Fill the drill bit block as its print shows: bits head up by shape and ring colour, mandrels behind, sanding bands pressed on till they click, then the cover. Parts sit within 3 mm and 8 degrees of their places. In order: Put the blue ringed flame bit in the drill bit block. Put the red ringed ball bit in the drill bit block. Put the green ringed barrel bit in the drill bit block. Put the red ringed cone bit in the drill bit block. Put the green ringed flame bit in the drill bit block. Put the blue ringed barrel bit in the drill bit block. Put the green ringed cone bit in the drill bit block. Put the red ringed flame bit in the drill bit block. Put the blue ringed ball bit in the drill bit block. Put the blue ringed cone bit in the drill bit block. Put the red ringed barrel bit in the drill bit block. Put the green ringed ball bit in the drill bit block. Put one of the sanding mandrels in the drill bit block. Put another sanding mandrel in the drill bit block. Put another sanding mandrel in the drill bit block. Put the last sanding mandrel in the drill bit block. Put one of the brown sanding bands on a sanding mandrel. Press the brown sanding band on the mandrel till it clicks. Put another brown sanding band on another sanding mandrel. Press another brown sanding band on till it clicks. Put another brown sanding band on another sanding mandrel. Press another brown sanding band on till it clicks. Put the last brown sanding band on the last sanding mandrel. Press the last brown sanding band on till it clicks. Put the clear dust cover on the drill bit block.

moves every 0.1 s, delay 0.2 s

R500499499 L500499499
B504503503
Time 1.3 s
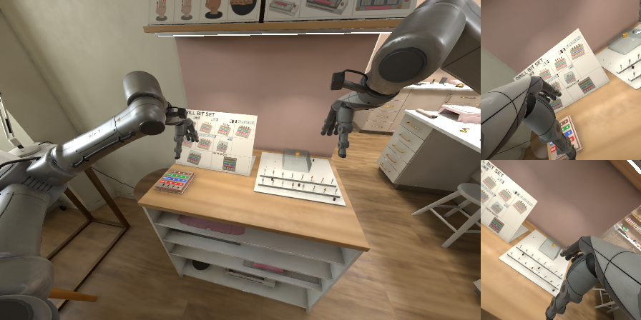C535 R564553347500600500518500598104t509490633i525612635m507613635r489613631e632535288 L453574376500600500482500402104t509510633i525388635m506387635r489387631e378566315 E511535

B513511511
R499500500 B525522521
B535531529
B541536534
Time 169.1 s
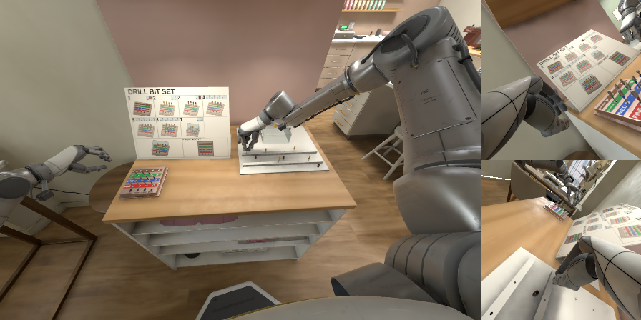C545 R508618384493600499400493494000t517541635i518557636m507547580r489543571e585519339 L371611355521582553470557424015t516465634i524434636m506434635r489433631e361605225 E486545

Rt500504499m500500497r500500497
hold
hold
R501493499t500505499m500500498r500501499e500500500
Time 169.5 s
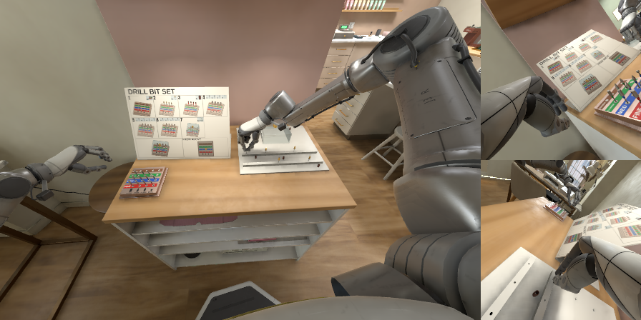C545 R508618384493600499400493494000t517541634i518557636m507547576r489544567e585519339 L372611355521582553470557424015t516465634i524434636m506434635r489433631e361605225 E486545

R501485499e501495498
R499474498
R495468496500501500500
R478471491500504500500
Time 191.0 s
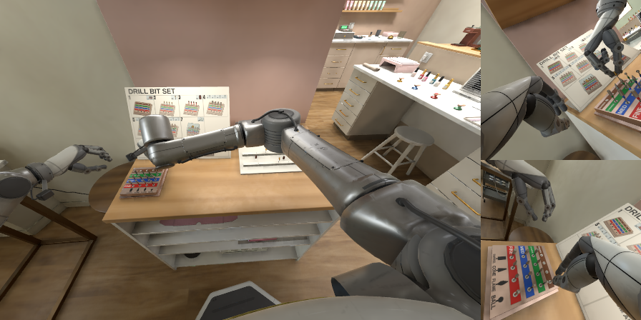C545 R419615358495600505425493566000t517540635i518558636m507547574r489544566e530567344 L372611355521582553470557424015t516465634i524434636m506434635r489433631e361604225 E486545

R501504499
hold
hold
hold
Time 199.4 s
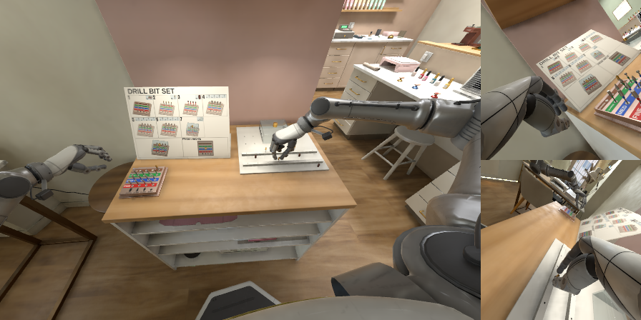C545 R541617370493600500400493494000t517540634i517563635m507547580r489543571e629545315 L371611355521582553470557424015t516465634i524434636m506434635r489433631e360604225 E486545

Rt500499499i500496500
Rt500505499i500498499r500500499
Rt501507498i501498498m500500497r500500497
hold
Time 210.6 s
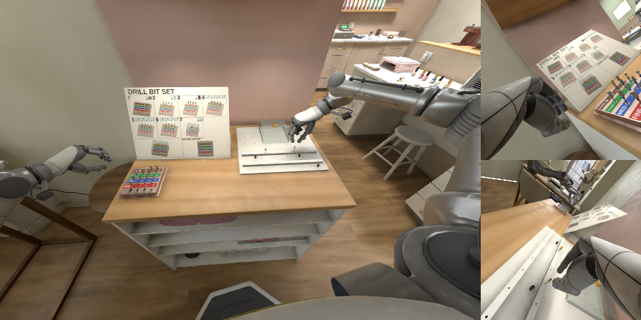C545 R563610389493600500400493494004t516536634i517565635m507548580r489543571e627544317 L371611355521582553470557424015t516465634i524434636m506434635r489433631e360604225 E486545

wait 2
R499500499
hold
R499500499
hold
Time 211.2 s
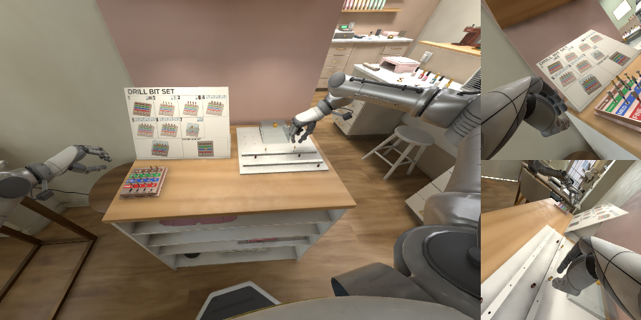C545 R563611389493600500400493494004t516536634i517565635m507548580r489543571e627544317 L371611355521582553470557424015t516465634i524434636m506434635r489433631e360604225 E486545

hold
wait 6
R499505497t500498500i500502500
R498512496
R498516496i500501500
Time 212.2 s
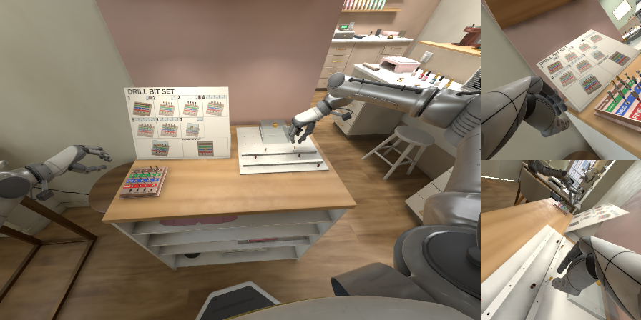C545 R563611389493600500400493494005t516536634i517565635m507548580r489543571e627544317 L371611355521582553470557424015t516465634i524434636m506434635r489433631e360604225 E486545

R499514498
R500508498
R500502499
hold
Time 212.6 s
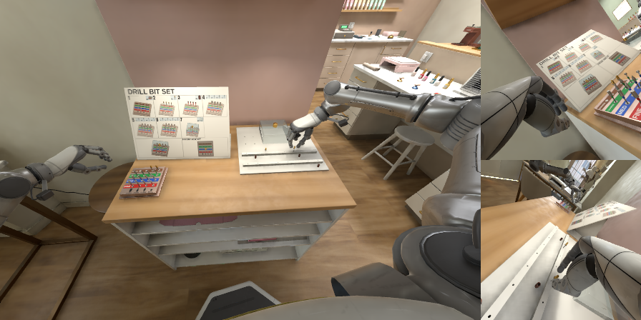C545 R562617388493600499400493494006t516534634i517566635m507548580r489543571e627547317 L371611355521582553470557424015t516465634i524434636m506434635r489433631e360604225 E486545

hold
Rt501504500i500498500
Rt501505500i500496500
Rt501505500
Rt501505500i501496500
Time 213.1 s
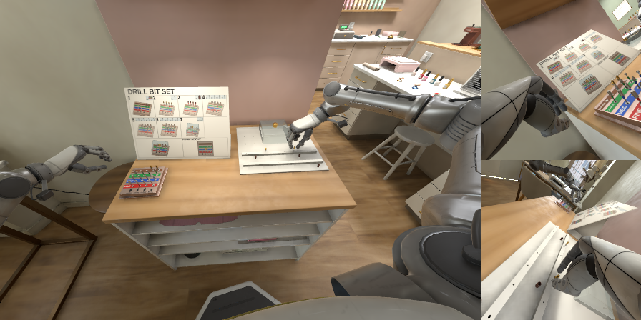C545 R562617388493600500400493494002t516537634i517564635m507548580r489543571e627547317 L371611355521582553470557424015t516465634i524434636m506434635r489433631e360604225 E486545

Rt501504500i501496500
Rt501504500i501496500
Rt500499500i500497500
Rt500505498i500497498m500499499r500500499
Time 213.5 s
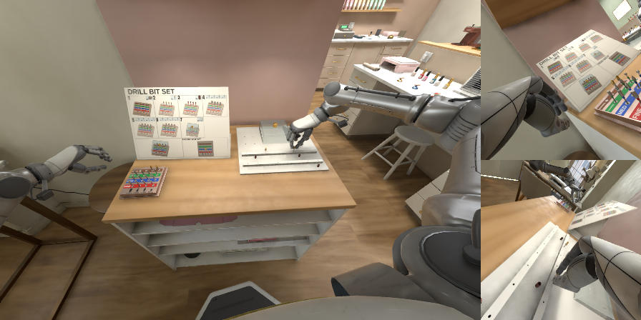C545 R562617388493600500400493494000t517541635i518561636m507548580r489543571e627547317 L371611355521582553470557424015t516465634i524434636m506434635r489433631e360604225 E486545

Rm500500497r500500497
Rt501507498i501497499m500500496
Ri501496499r500500497
Rt500505499m500500497r500501498
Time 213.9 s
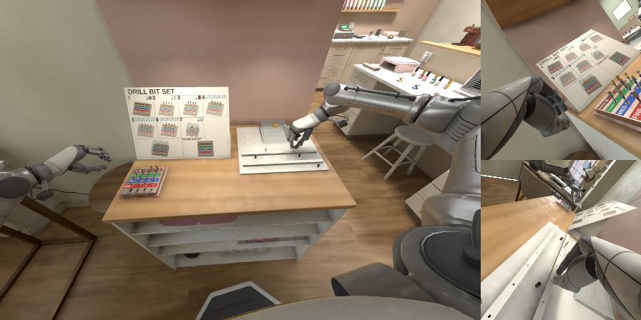C545 R562617388493600500400493494000t517542634i518561635m507548578r489543569e627547317 L371611355521582553470557424015t516465634i524434636m506434635r489433631e360604225 E486545

Ri500495499m500500497r500501498
R500496499
R500490499
R499481499
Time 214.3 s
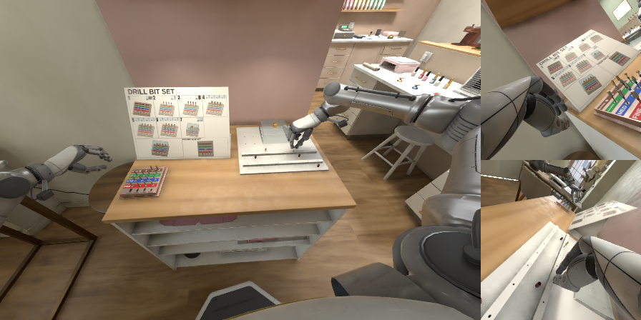C545 R562617388493600500400493494000t517542635i517560636m507548574r489544566e627547317 L371611355521582553470557424015t516465634i524434636m506434635r489433631e360604225 E486545

R498472498
R488471496500501500500
R470475493500503500500e494489506
R455483491500505500500e492490507
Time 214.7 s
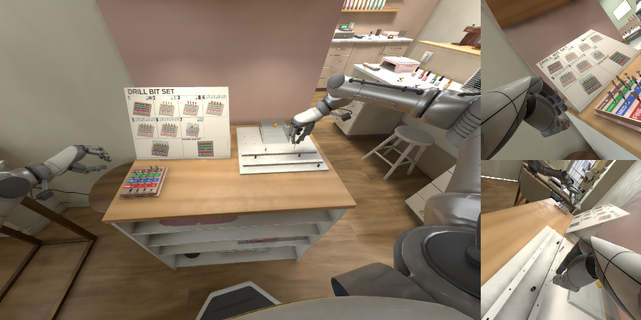C545 R560607388493600500400493494000t517542635i517560636m507547574r489544566e627543316 L371611355521582553470557424015t516465634i524434636m506434635r489433631e360604225 E486545

R448492489500506500500e489495511
R446498488500507501500e487498513
R445499488500507501500
R445499488500508501500
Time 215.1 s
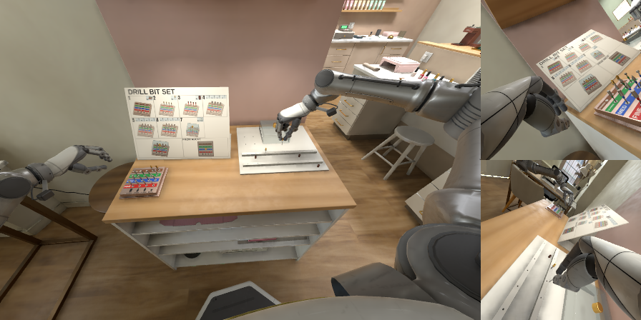C545 R540603384494600500400494503000t517542635i517560636m507547574r489544566e624540320 L371611355521582553470557424015t516465634i524434636m506434635r489433631e360604225 E486545

R445499488500508501500
R445499488501508501500
R445500488501509500500e473497521
R445500488501509500500e470498522
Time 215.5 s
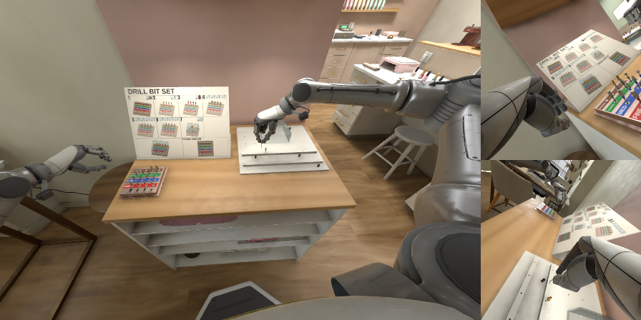C545 R518603379493600500401493514000t517542635i517560636m507547574r489544566e616539327 L371611355521582553470557424015t516465634i524434636m506434635r489433631e360604225 E486545

R445499488501509501500e468502522
R446500488500509501500
R446500488500509501500t500505498
R445500489501509501500t500505498
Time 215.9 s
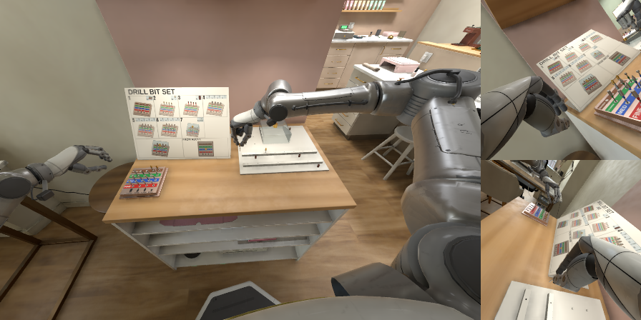C545 R495603375494600501404494526000t517542635i517560636m507547574r489544566e603540336 L371612355521582553470557424015t516465634i524434636m506434635r489433631e361604225 E486545

R446500489501509501500t500505499
R446500489501509500500t500505499
R446500489501509500500t500505499e451514517
R446500489501509501500t500505498e449513514
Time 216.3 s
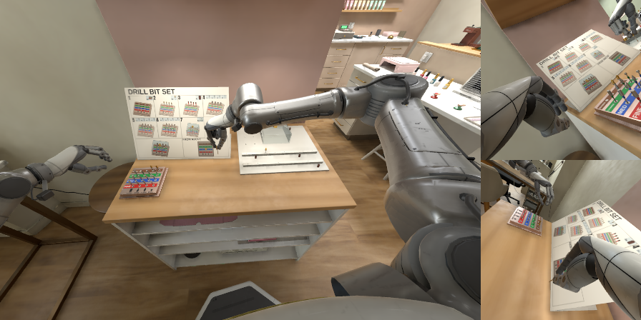C545 R472603370494600502408494538000t517542635i517560636m507547574r489544566e586545344 L372612355521582553470557424015t516465634i524434636m506434635r489433631e361604225 E486545

R446499489501509501500t499505498e446513512
R446500489501509500500t499505498e443511508
R446499489501509500500t499505499e442508504 Le500502503
R446500489500509501500t499505499e441508501
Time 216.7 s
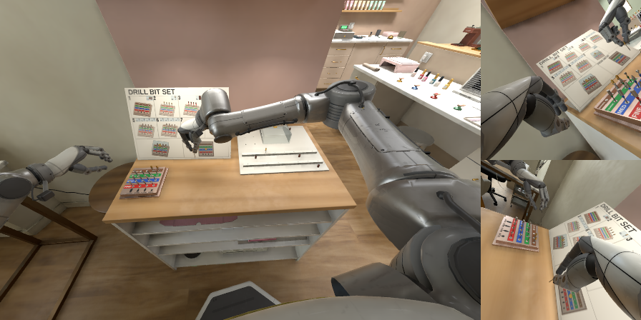C545 R449603366494600503413494549000t517542634i517560636m507547574r489544566e564549348 L372611355521582553470557424015t516465634i524434636m506434635r489433631e361604225 E486545

R447499489500508501500t499505499
R447500489501507500500t499505498
R446498489501507500500t499505498
R448503489501507501500t499505498
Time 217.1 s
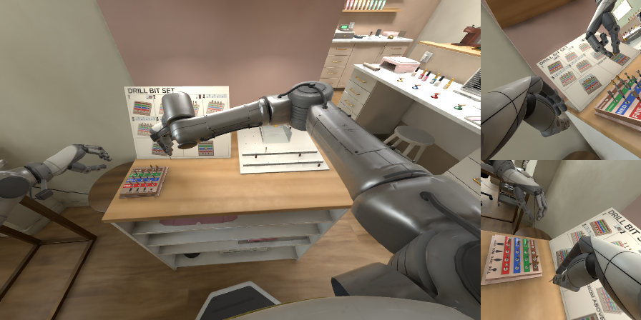C545 R427603362495600503419494559000t517542635i517560636m507547574r489544566e540551347 L372611355521582553470557424015t516465634i524434636m506434635r489433631e361604225 E486545

R453510490501506501500t499505499e449509483
R466517493501505500500t499505499e460511485
R482520496t499505499e477514489
R495520499t499505498e490514495
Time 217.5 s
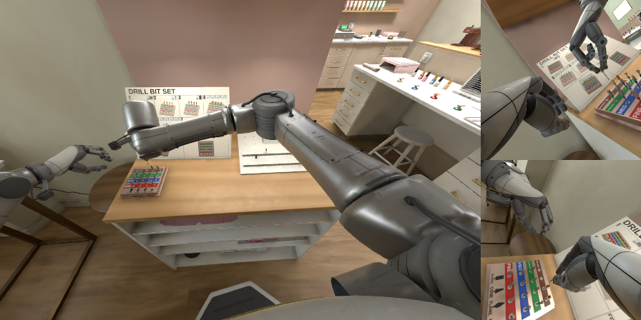C545 R408607358495600504424494565000t517542635i517560636m507547574r489544566e520554341 L372612355521582554470557424015t516465634i524434636m506434635r489433631e361605225 E486545

R500507501t499505498e497505498
Rt499505498i501495498
Rt499505499
Rt499505499
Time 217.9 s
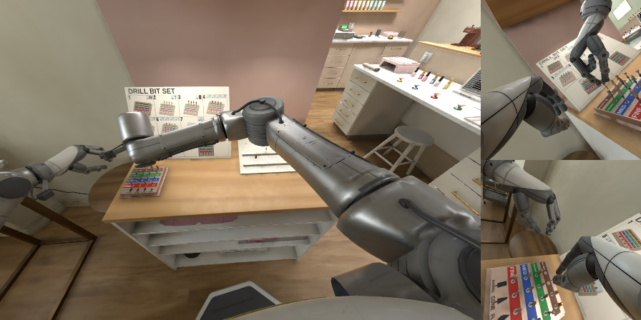C545 R406611358495600504425493566000t517542634i517560635m507547574r489544566e518556340 L372611355521582553470557424015t516465634i524434636m506434635r489433631e361604225 E486545

Rt499505499
Rt499505498
R503499500t499505498
Rt499505498
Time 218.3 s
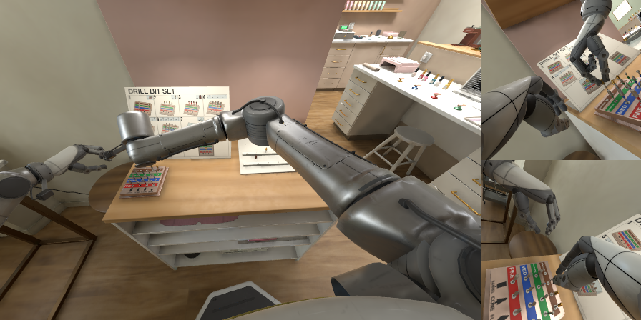C545 R406612358495600504425493566000t517541635i518559635m507547574r489544566e518557340 L372611355521582553470557424015t516465634i524434636m506434635r489433631e361604225 E486545

Rt499505499
Rt499505499
Rt499505499
Rt499505498
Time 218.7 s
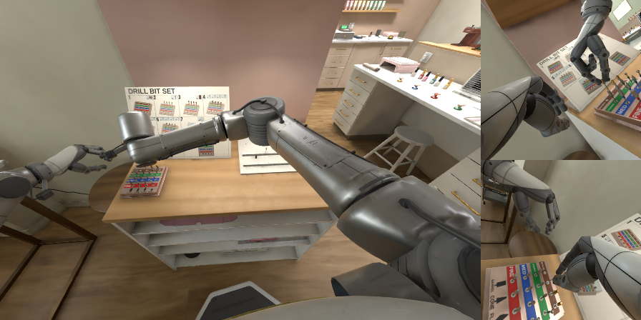C545 R406612358495600504425493566000t517541635i518559635m507547574r489544566e518557340 L372611355521582553470557424015t516465634i524434636m506434635r489433631e361604225 E486545

Rt499505498
Rt499505498
Rt499505499
Rt499505499
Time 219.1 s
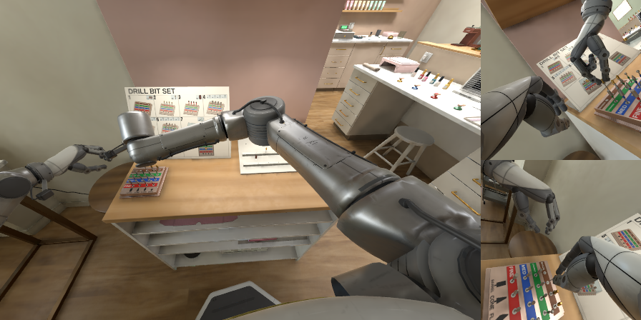C545 R406612358495600504425493566000t517541634i518559635m507547574r489544566e518557340 L372611355521582553470557424015t516465634i524434636m506434635r489433631e361604225 E486545

Rt499506499
R502501499t499506498i501496499
R502503499t499506498
R502504499t499505498
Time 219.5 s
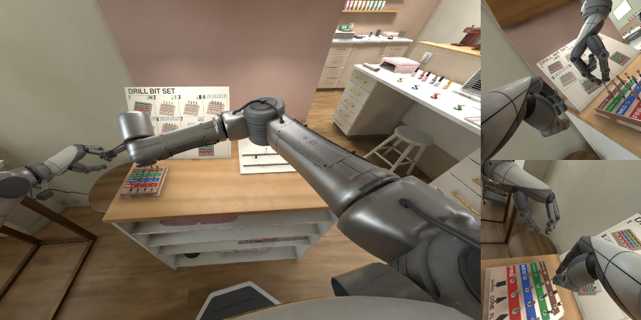C545 R406612358495600504425493566000t517541635i518560635m507547574r489544566e518557341 L372611355521582553470557424015t516465634i524434636m506434635r489433631e361604225 E486545

R502504499t498505499
R501505499t499505499
R501506499t499505499
R501507498t499505498
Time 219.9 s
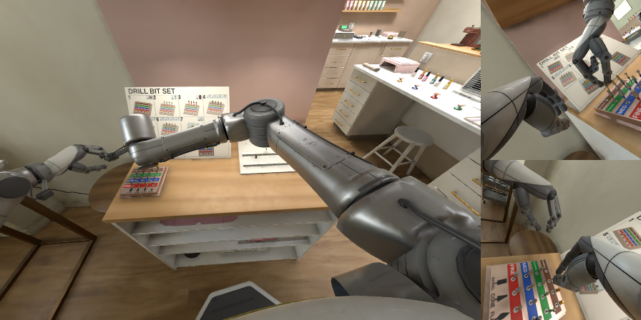C545 R407614358495600504425493566000t517541635i518560635m507547574r489544566e518558340 L372611355521582553470557424015t516465634i524434636m506434635r489433631e361604225 E486545

R500507498t499505498
Rt499505498
R501501499t499505499
Rt499505499
